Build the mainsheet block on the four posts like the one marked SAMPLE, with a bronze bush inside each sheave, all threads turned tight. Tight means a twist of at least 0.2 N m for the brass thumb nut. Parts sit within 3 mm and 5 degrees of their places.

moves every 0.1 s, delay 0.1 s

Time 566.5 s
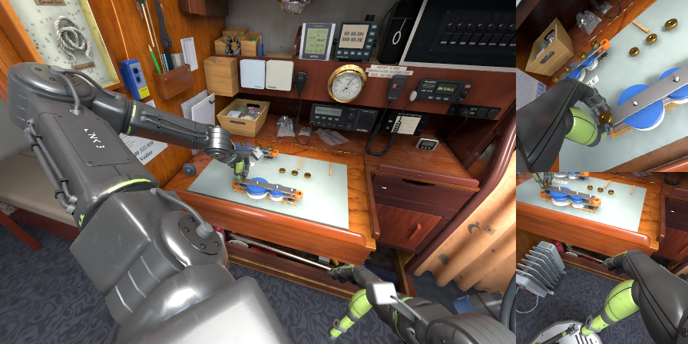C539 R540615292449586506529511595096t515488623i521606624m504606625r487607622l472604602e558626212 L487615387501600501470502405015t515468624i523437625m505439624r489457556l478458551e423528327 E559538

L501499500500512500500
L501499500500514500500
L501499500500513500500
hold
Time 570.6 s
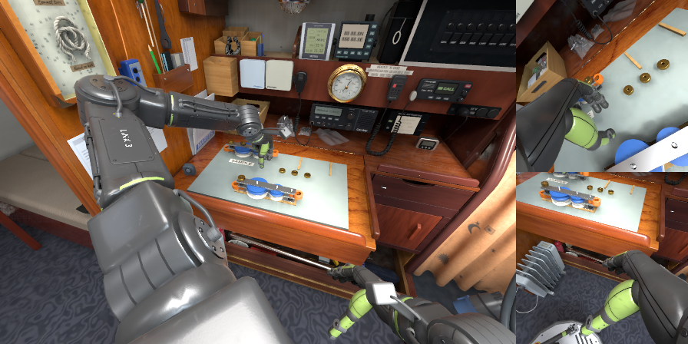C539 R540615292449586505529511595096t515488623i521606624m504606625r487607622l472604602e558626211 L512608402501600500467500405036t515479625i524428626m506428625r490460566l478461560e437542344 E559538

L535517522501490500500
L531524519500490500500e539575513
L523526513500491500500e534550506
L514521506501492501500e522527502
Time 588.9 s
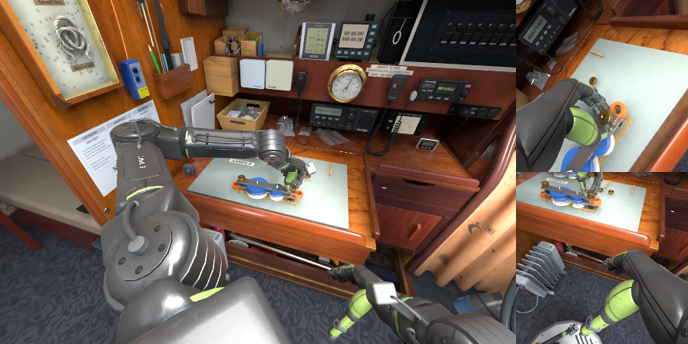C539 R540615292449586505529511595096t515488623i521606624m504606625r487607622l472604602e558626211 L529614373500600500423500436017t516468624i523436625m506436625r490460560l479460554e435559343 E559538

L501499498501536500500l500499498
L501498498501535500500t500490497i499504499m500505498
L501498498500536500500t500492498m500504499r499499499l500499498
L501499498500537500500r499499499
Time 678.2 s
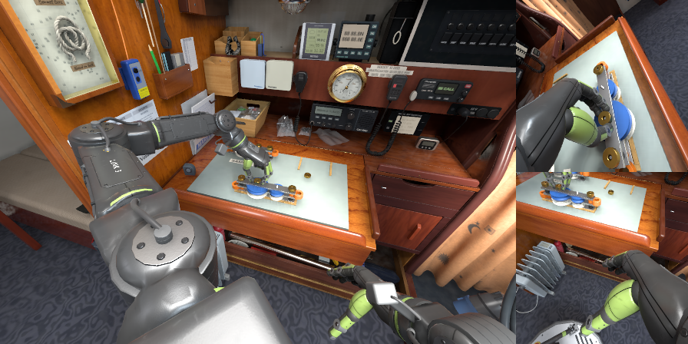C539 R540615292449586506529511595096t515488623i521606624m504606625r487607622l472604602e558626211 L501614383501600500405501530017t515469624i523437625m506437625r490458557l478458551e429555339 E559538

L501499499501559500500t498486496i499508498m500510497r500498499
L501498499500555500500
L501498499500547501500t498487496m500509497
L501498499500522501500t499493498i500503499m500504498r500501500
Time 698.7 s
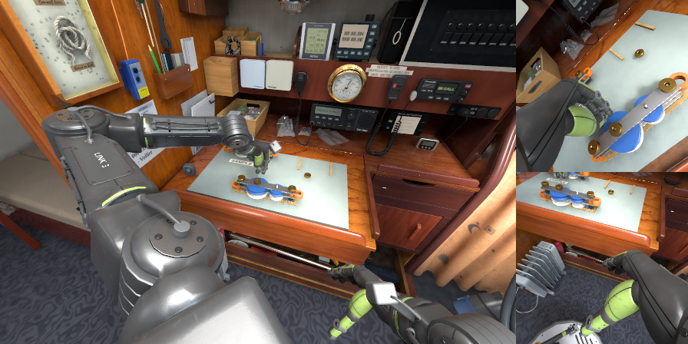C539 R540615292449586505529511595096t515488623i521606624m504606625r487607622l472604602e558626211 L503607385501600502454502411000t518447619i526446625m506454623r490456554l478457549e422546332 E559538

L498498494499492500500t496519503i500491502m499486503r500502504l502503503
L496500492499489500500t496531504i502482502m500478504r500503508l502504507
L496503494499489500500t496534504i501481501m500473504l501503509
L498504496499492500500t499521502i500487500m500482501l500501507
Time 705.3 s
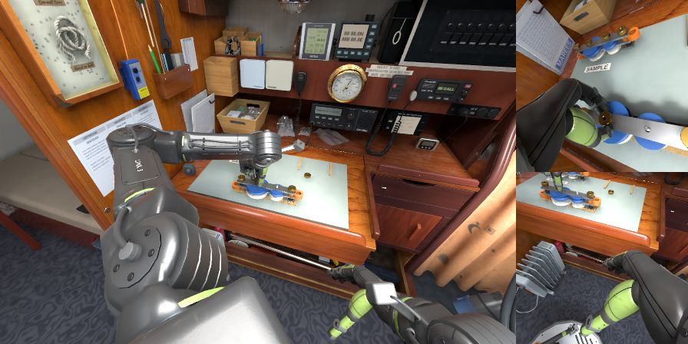C539 R540615292449586505529511595096t515488623i521606624m504606625r487607622l472604602e558626211 L501615382499600501535501406019t515470624i524436625m506436625r490460565l479461559e435560343 E559538

Lt501485495i499507498m500507497r500500497l501499497
Lm500507498r500500497
Lt501485496r500500497l500500498
Lt503475491i498512496m500511495r500500497l500500498
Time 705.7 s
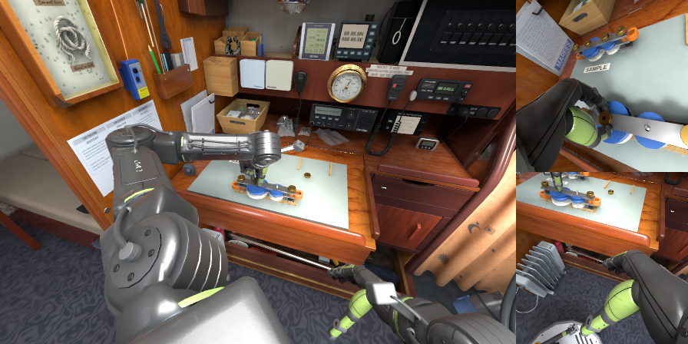C539 R540615292449586505529511595096t515488623i521606624m504606625r487607622l472604602e558626211 L501615382499600501534502406018t515470624i524437625m506437625r491460561l479461555e435560343 E559538

L500499499500501500500t504464484i497518494m499516492l500500498
L500499499500504500500t505464483m499517492r499499498l500499498
L500498499500509500500t505463482i497519493l500499498
L500499500500513500500r500499498
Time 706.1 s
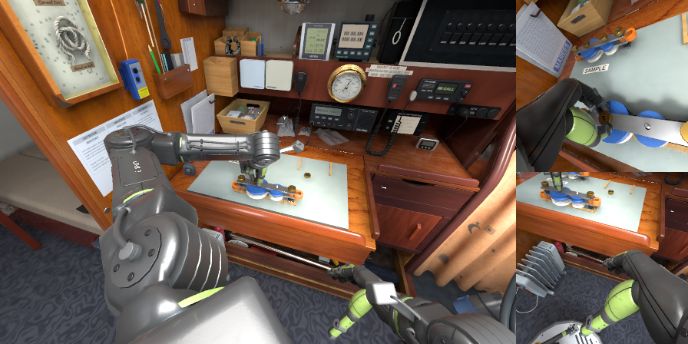C539 R540615292449586505529511595096t515488623i521606624m504606625r487607622l472604602e558626211 L501615382499600501528501404015t515468624i523437625m504439624r490460558l479460553e433561342 E559538

L500499500500514500500i497520492r500499499l500499499
L500498499500511500500
Lr500499499l500499499
L501499500
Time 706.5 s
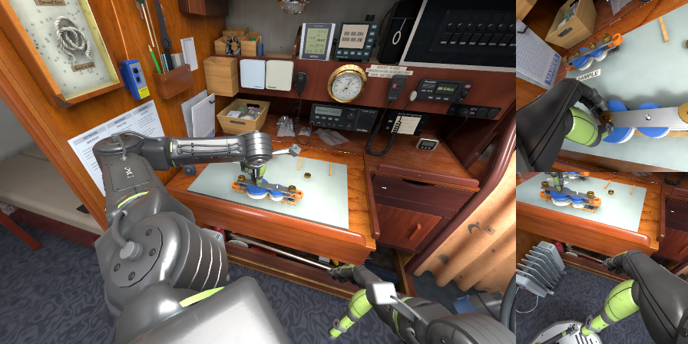C539 R540615292449586505529511595096t515488623i521606624m504606625r487607622l472604602e558626211 L501615382500600501514501401015t518468624i522436625m504440624r490459557l478459551e429563339 E559538

L501499500500501500500t501464483r500499499
hold
hold
L501499499500501500500t500464483r499499500
L500499499500505500500
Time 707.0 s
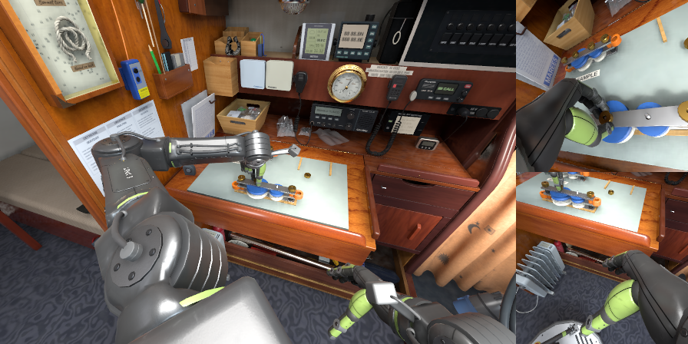C539 R540615292449586506529511595096t515488623i521606624m504606625r487607622l472604602e558626211 L501615382500600501513501401015t518468624i522437625m504440624r490458556l478458551e429563339 E559538

L500499500501507500500
L500499500501508500500t499464483
L500499500500507500500
Lt498464483
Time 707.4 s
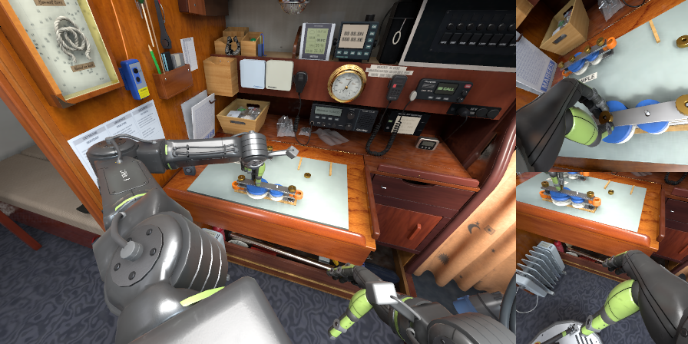C539 R540615292449586505529511595096t515488623i521606624m504606625r487607622l472604602e558626211 L501615382500600502503502400015t518468624i522437625m504440624r490457556l478458551e427565337 E559538

hold
Lt497464483i499521492m502514494
hold
L500499499500502500500t496464482
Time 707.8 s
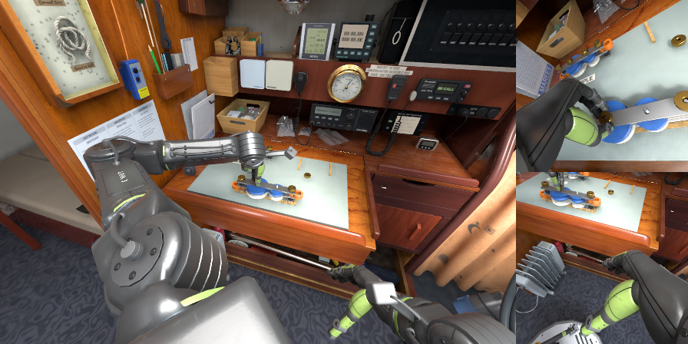C539 R540615292449586505529511595096t515488623i521606624m504606625r487607622l472604602e558626211 L501615382500600502501502400015t518468624i524437625m506439624r490457556l478458551e426565337 E559538

L501499499500506500500
L501499499500506500500i495518493m498514493
L501499499500504500500
hold
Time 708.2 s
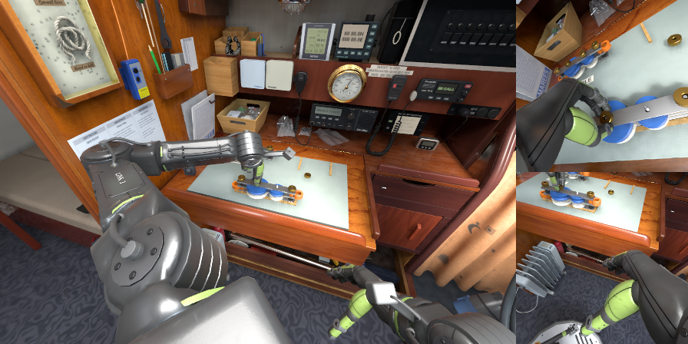C539 R540615292449586505529511595096t515488623i521606624m504606625r487607622l472604602e558626211 L501615382500600502495502400015t516468624i524437625m506439625r490457556l478458551e425565336 E559538

Li497520492m500515493
hold
L500499500500502500500
L500499500500505500500
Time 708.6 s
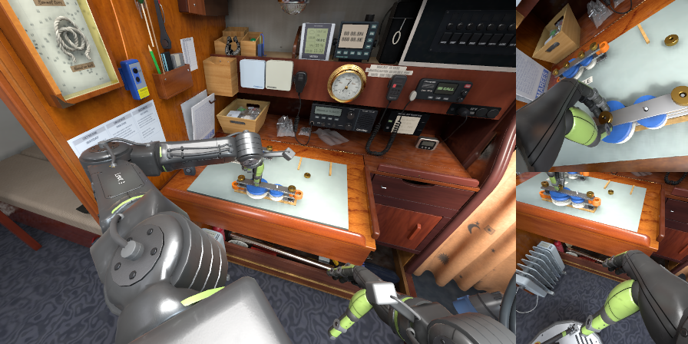C539 R540615292449586505529511595096t515488623i521606624m504606625r487607622l472604602e558626211 L501615382500600502494502400015t515468624i523437625m505439625r490457556l478458551e425565335 E559538

L500499500500506500500
L500499500500504500500
hold
hold
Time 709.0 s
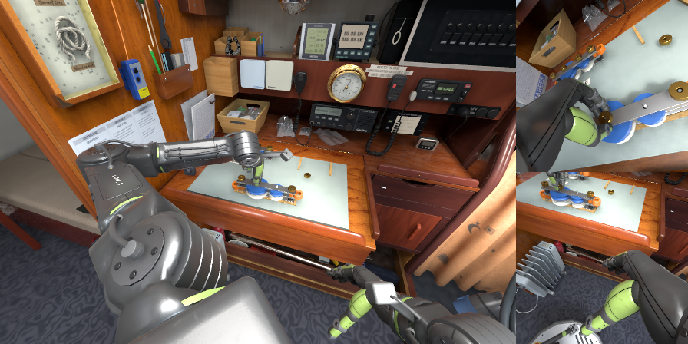C539 R540615292449586505529511595096t515488623i521606624m504606625r487607622l472604602e558626212 L501615382500600502488502401015t515468624i523437625m505439625r490457556l478458551e424566334 E559538

L500499500500503500500
L500499500500506500500e496506495
L499499500500506500500
hold
hold
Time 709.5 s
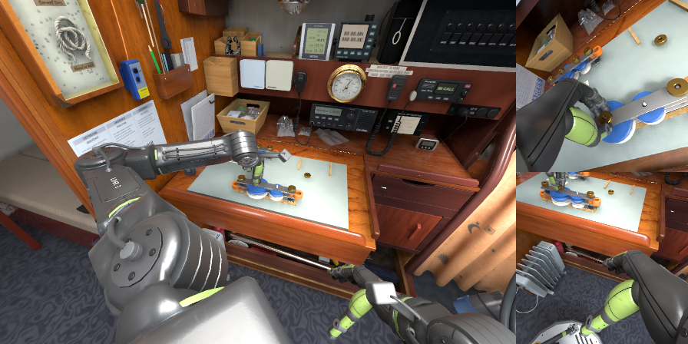C539 R540615292449586505529511595096t515488623i521606624m504606625r487607622l472604602e558626212 L501615382501600501482502402015t515468624i523437625m505439625r490457556l478458551e423567333 E559538

L500499500500501500500
hold
Lt498465483
L500499500500503500500
L500499500500506500500
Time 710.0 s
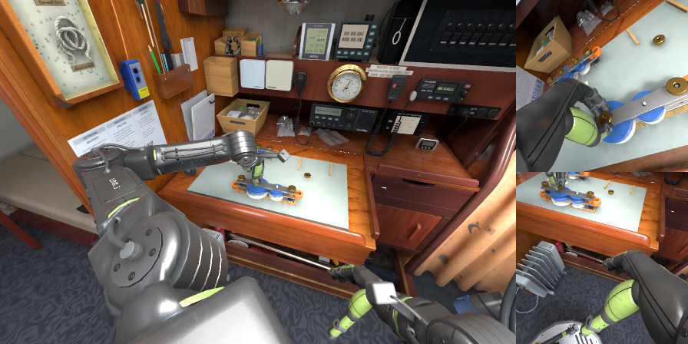C539 R540615292449586505529511595096t515488623i521606624m504606625r487607622l472604602e558626212 L501615382501600501480502402015t515468624i523437625m505439625r490457556l478458551e422567333 E559538

L500499500501506500500
L500499500501504500500
L500499500500502500500
hold
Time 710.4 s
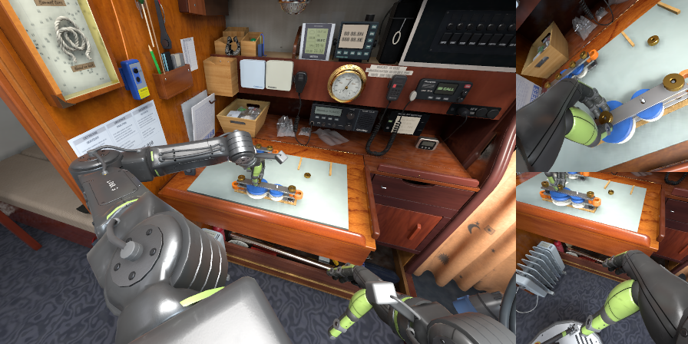C539 R540615292449586505529511595096t515488623i521606624m504606625r487607622l472604602e558626212 L501615382501600502475502403015t515468624i523437625m505440625r490457556l478458551e421568332 E559538

hold
L500499500500503500500
L500499500500506500500t497465483
L500499500500506500500
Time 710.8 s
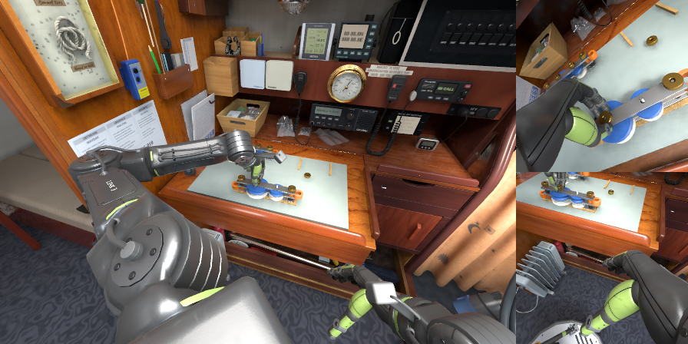C539 R540615292449586505529511595096t515488623i521606624m504606625r487607622l472604602e558626212 L501615382501600502472502404015t515468624i523437625m505440625r490457556l478458551e421568331 E559538

L500499500500504500500
hold
hold
hold
L501499500500504501500
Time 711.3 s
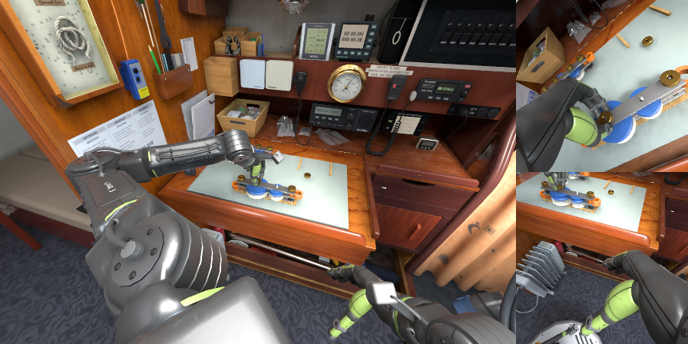C539 R540615292449586505529511595096t515488623i521606624m504606625r487607622l472604602e558626212 L501615383501600501469502405015t515468624i523437625m505440625r490457556l478458551e420568331 E559538

L501499500500507501500t496465482i497521491m501514493
L501499500501506500500
hold
hold
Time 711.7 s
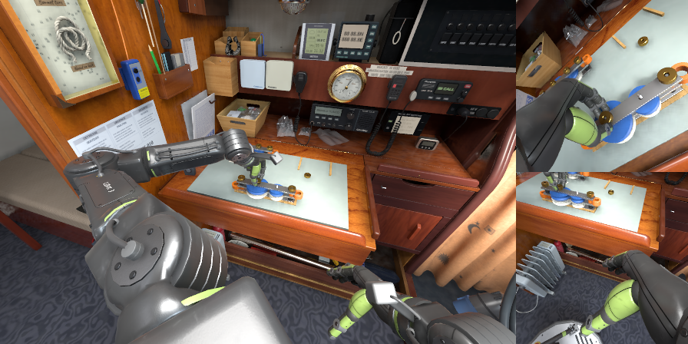C539 R540615292449586505529511595096t515488623i521606624m504606625r487607622l472604602e558626212 L501615383501600502464502407015t515469624i522437625m506440625r490457556l478458551e420568330 E559538

Lt498473489i499516494m500510495
Lt498490497i500505498m500504498
Lt500501500i500499500m500499500
L501499499499501500500t499503500i499497500m500497500
Lt499504500i499495500m500495500
Lt499509500i500490500m500489500r500501502l500501504
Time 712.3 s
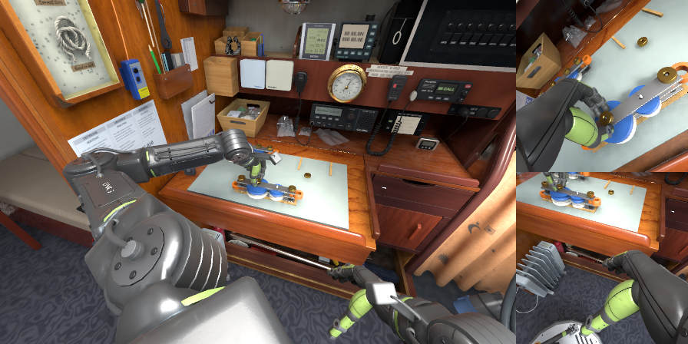C539 R540615292449586505529511595096t515488623i521606624m504606625r487607622l472604602e558626211 L501615382501600501463501407022t516472624i523434625m506437625r490457556l478458551e420568330 E559538

Lt499508500i501492500m500489500r500502506l500501503
Lt499505500i501497500m500494500r500501504l501502506
Lt500501500l500501503
L500498499r500500502l500500503
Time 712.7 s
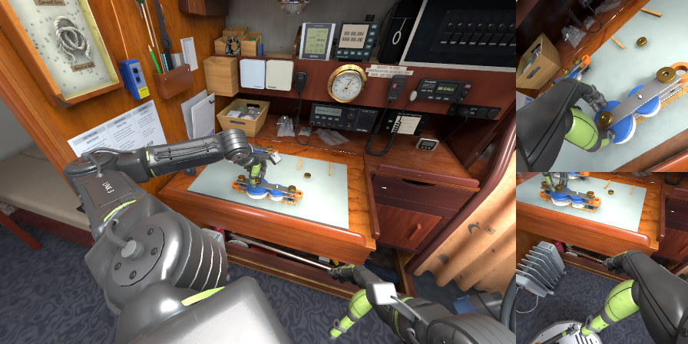C539 R540615292449586505529511595096t515488623i521606624m504606625r487607622l472604602e558626211 L501615382501600501463501407037t515479624i524427625m506427625r490459561l478460556e420568330 E559538

L500497499t500499500m501501500l500500502
L501496499r500500502
L501494499m500500501r500500502
L501491499r500500502l501500501
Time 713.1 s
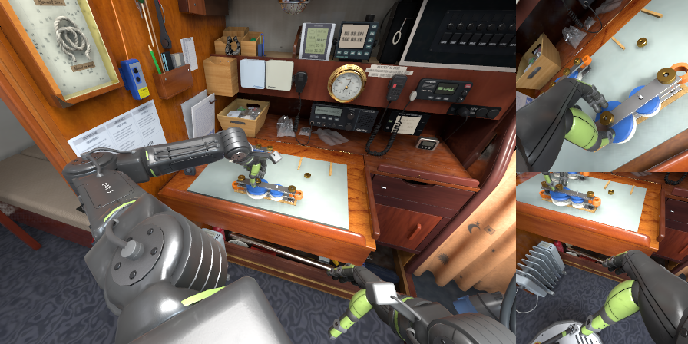C539 R540615292449586505529511595096t515488623i521606624m504606625r487607622l472604602e558626211 L501613382501600501463502407035t515478624i524428625m507428625r490459563l478460558e420568330 E559538

L500489499r500500502l501500501
L500489499r500500502
L501491499
Lr500501501
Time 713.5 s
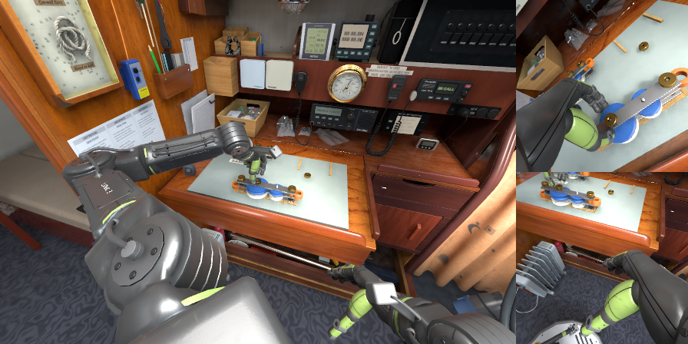C539 R540615292449586505529511595096t515488623i521606624m504606625r487607622l472604602e558626211 L501609382501600501463502407036t515478624i524428625m506428625r490459565l479460559e420568330 E559538

hold
hold
hold
L507495503500498500500
L515491506500497500500e514495515
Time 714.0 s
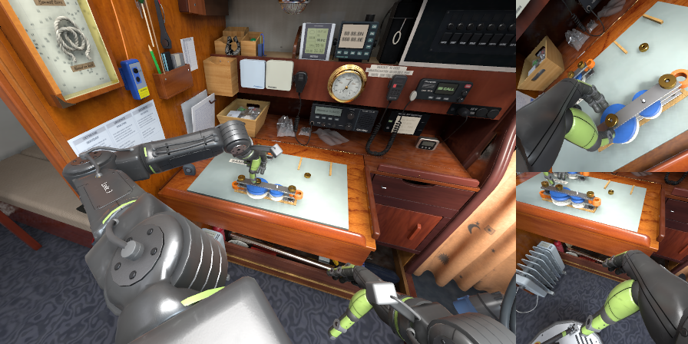C539 R540615292449586505529511595096t515488623i521606624m504606625r487607622l472604602e559626211 L502609383501600501464501407036t515478624i524428625m506428625r490460566l479460559e421567331 E559538

L527490511500496500500e524490524
L537493515500495500500e532483530
L544496519500495500500
L546500519500495501500
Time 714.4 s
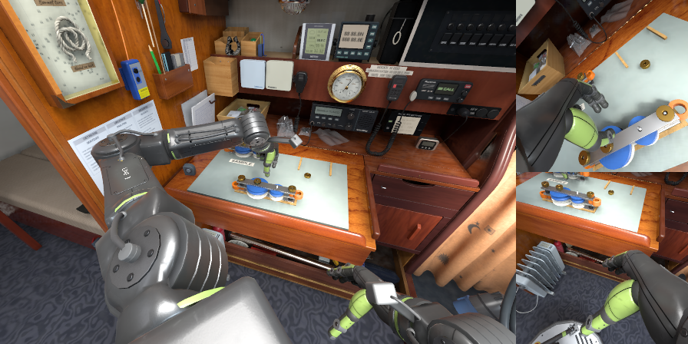C539 R540615292449586505529511595096t515488623i521606624m504606625r487607622l472604602e558626211 L516606389501600501470501405036t515478624i524428625m506428625r490460566l479460559e434560343 E559538

L546503519501495500500
L546505519501495500500
L545509518500495500500
L543513517500495500500e553487514
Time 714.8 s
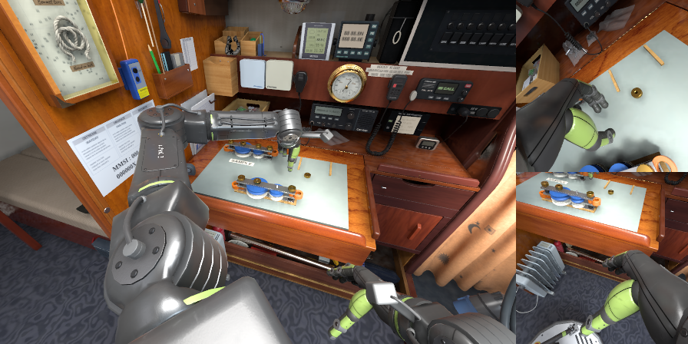C539 R540615292449586505529511595096t515488623i521606624m504606625r487607622l472604602e558626211 L536609398500600500477500403036t515478624i524428625m506428625r490460566l479460559e456551353 E559538

L537519516500495500500e548490509
L530523513501495499500
L518522508501495499500
L508517503500496500500
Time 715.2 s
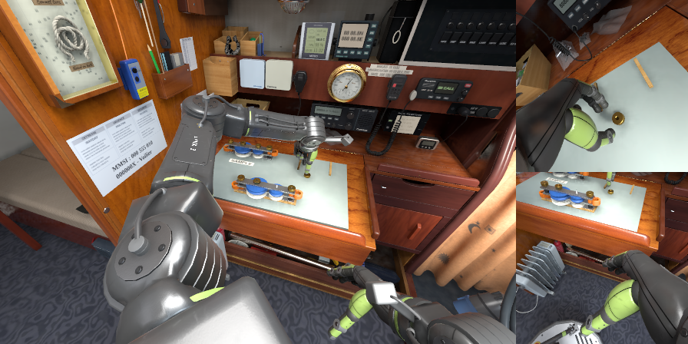C539 R540615292449586505529511595096t515488623i521606624m504606625r487607622l472604602e558626211 L549618403500600500484500401036t515478624i524428625m506428625r490460566l479460559e473549356 E559538

L502509500
hold
L499499499501500499500
L499498499
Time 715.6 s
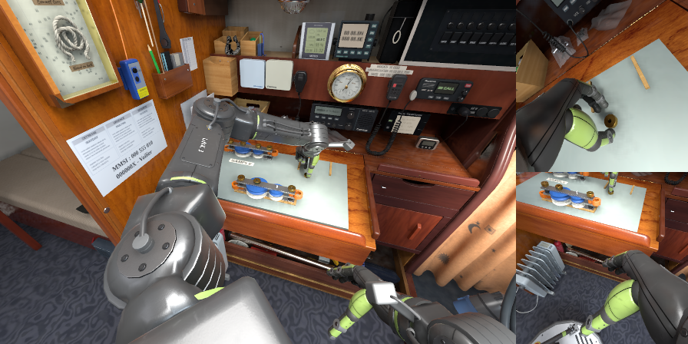C539 R540615292449586505529511595096t515488623i521606624m504606625r487607622l472604602e558626211 L550621404500600500486500401036t515478624i524428625m506428625r490460566l479460559e475550356 E559538

hold
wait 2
L499498498
hold
hold
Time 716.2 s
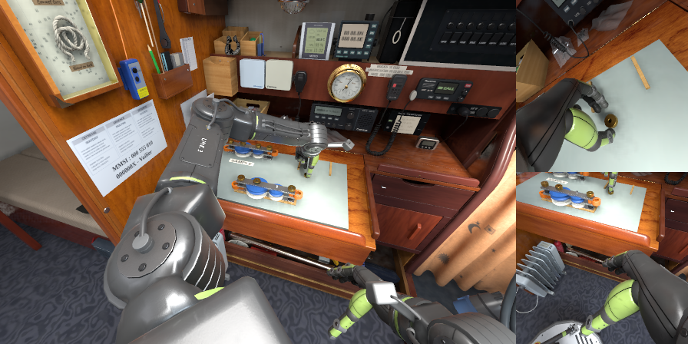C539 R540615292449586505529511595096t515488623i521606624m504606625r487607622l472604602e558626211 L549621404501600500486501401036t515478624i524428625m506428625r490460566l479460559e475550356 E559538

hold
L500502499
L500506499
L500508499
L499508498
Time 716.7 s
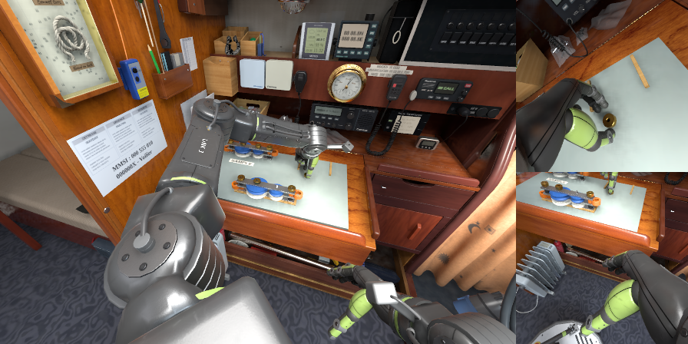C539 R540615292449586505529511595096t515488623i521606624m504606625r487607622l472604602e558626211 L550623404501600500486501401036t515478624i524428625m506428625r490460566l479460559e476551356 E559538

L499505498
hold
L500499499
Lt500496500i500504500m500505500
hold
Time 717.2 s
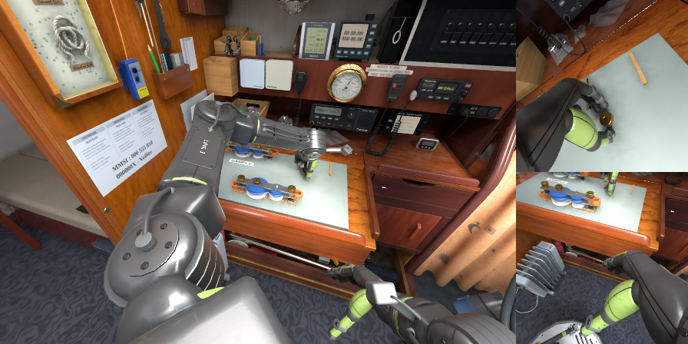C539 R540615292449586505529511595096t515488623i521606624m504606625r487607622l472604602e558626211 L549625404501600500486500401034t515478624i524429625m506429626r490460566l479460559e476552356 E559538

Lt500496500i500504500m500505499
Lt500497500i500504500m500505499
Lt500497500i500504500m500505500
Lt500497500i500504500
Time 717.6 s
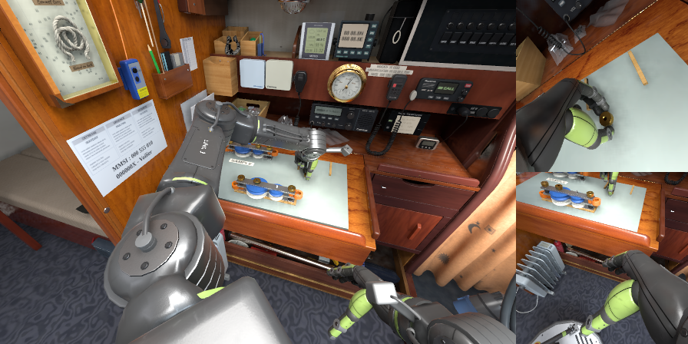C539 R540615292449586505529511595096t515488623i521606624m504606625r487607622l472604602e558626211 L549625404501600500486500401023t515473624i524434625m506436625r490460566l479460559e476552356 E559538

Lt500497500i500504500m500504500
Lt500496500i500504500m500505500
Lt500501500i500505500m501500500
Lt500497499i500501499m500501499
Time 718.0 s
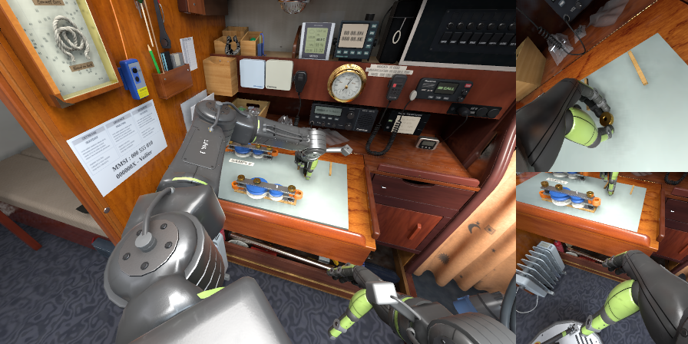C539 R540615292449586505529511595096t515488623i521606624m504606625r487607622l472604602e558626211 L549625404501600500486501401019t515473625i524438626m506438626r490460566l479460559e476552356 E559538

Lt501491498i499502499m500503498r500499498l500500499
Lt501487497i499502499m500505498r500500497l500500497
Lt501491498m500503499l501500497
Lt500492498i500505499m500505499r500500497
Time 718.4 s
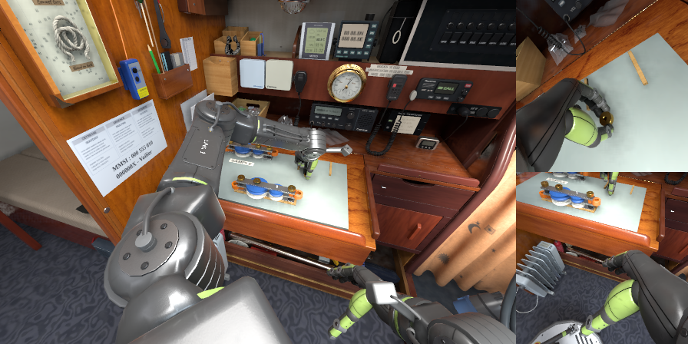C539 R540615292449586505529511595096t515488623i521606624m504606625r487607622l472604602e558626211 L549625404501600500486500401018t516470624i523437625m506438625r490460563l479460557e476552356 E559538

Lt500492498r500500497l501499498
Lm500505498l500500498
Lt501491498r500500497l500500498
L500497499t501490498l500500498
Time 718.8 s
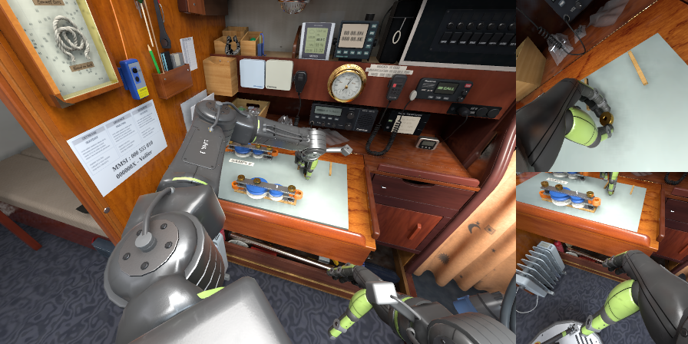C539 R540615292449586505529511595096t515488623i521606624m504606625r487607622l472604602e558626211 L549625404501600500486500401018t515471624i524438625m507439625r490460560l479460554e476552356 E559538

L500488499r500499497l500499498
L498478498t501490497m499505498l500499498
L491469491500496500500r500499498l500499498
L482464484500492501500t501489497i498505498r500499498
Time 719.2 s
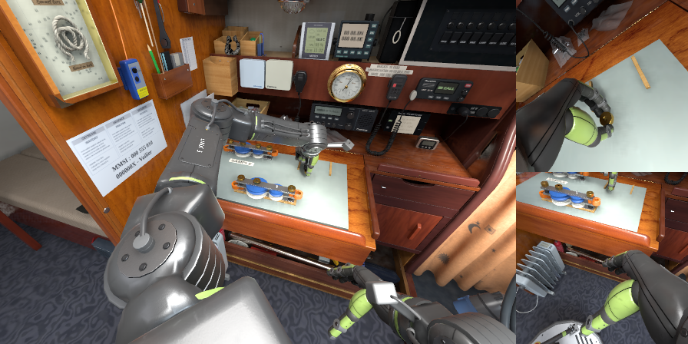C539 R540615291449586505529511595096t515488623i521606624m504606625r487607622l472604602e558626211 L548617402501600500489501401017t515470624i524438625m506438625r490459558l478459552e472550356 E559538

L472468476500490500500i498506498m500506498l500499499
L464477469500489500500t501488497r500499499e468498495
L460486466500487501500r500498499
L459492465499487501500
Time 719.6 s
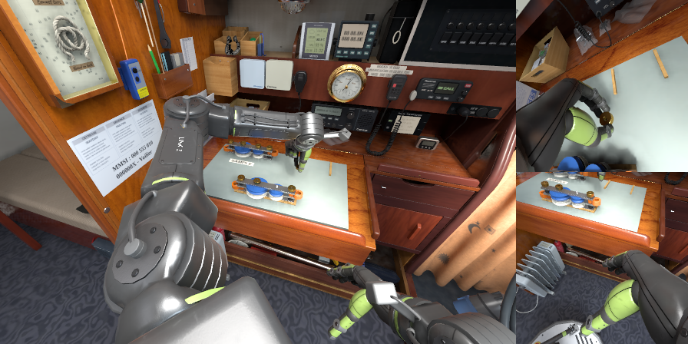C539 R540615292449586505529511595096t515488623i521606624m504606625r487607622l472604602e558626211 L534607391501600501505501400017t515470624i523438625m506439625r490458556l478458551e459549354 E559538

L460498466499487500500
L463502469500488500500
L473506477500489501500
L483508485499490501500
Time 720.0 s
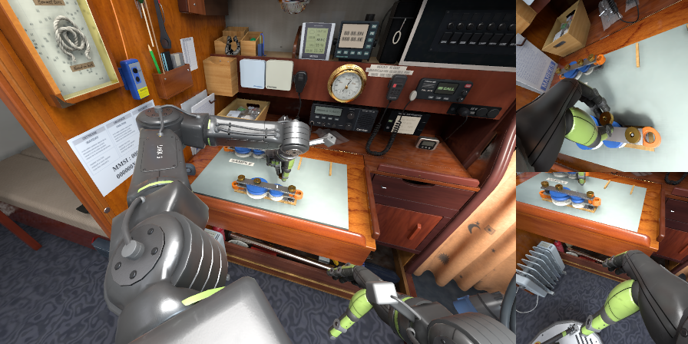C539 R540615292449586505529511595096t515488623i521606624m504606625r487607622l472604602e558626211 L519608379501600501522501403017t515470624i523438625m506439625r490457556l478458551e448553351 E559538

L492506492
hold
hold
hold
L500499499500499500500
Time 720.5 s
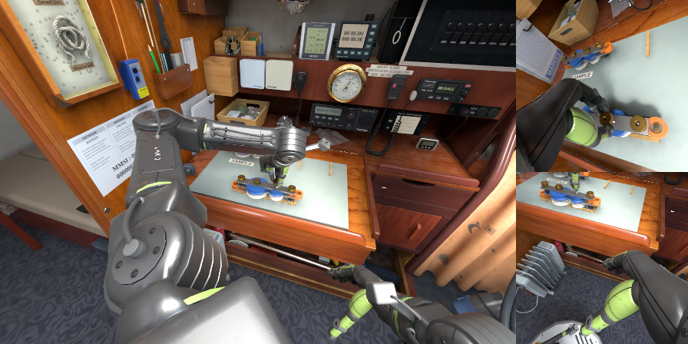C539 R540615292449586505529511595096t515488623i521606624m504606625r487607622l472604602e558626211 L517610377500600500527500404017t515470624i523438625m506439625r490457556l478458551e447554350 E559538

hold
L501499499
L502499499
L501501499
